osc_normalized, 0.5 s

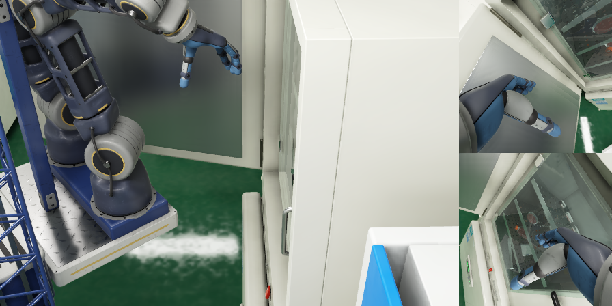R 294 -384 1481, 5 1 -100, 99 -10 5, 81, tips 13 -10 103, 18 89 104, 3 90 105, -11 90 102. L 459 -42 1535, 0 0 -100, -100 0 0, 81, tips 13 10 103, 18 -89 104, 3 -89 105, -11 -90 102. Camera -247 -1141 1952, 50 65 -57, 78 -62 -2

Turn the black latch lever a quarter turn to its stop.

[-0.223, -0.655, -0.198, 0.024, -0.192, -0.404, -1.00, 0.000, 0.000, 0.000, 0.000, 0.000, 0.000, 0.000, 0.000, 0.000, 0.000, 0.000, 0.000, 0.000, 0.000, 0.000, 0.000, 0.000, 0.000, -1.00, 0.000, 0.000, 0.000, 0.000, 0.000, 0.000, 0.000, 0.000, 0.000, 0.000, 0.000, 0.000]
